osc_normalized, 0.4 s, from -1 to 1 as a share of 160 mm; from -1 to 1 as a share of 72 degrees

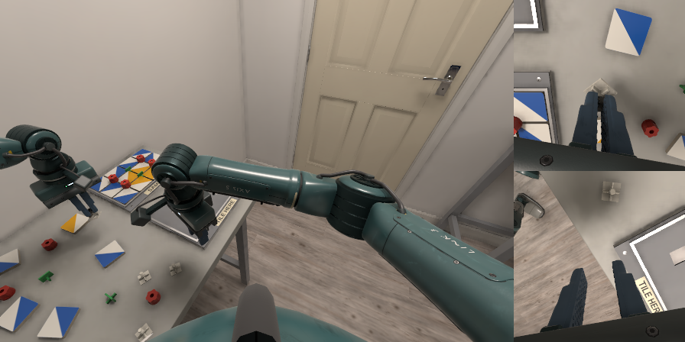R 390 133 121, 0 1 -100, 68 73 1, 28. L 466 430 115, -1 0 -100, -78 63 1, 6. Base. Head 0 42. Camera 114 -2 572, 74 0 -68, 0 -100 0

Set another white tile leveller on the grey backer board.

[0.001, -0.002, -0.002, 0.000, 0.000, 0.000, 0.48, 0.000, 0.000, 0.000, 0.000, 0.000, 0.000, 1.00, -0.060, 0.050, 0.136, 0.000, 0.000]
